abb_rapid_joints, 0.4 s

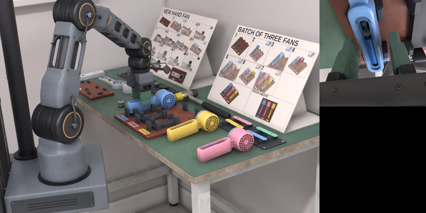R joints -48 16 110 0 54 26, 339 308 65, 0 0 -100, 36 -93 -1, 44. Torso joints 366. Base. Camera 156 -1458 688, 13 93 -35, 99 -16 -6
MoveAbsJ [-47.6,15.9,109.9,0.4,54.1,26.3], vmax, fine, tool0;
g_MoveTo 44.3;
Set_torso [366.4];
Set_base [0.0,0.0,0.0];

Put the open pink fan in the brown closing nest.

MoveAbsJ [-37.6,8.3,116.1,0.0,54.8,16.6], vmax, fine, tool0;
g_MoveTo 52.3;
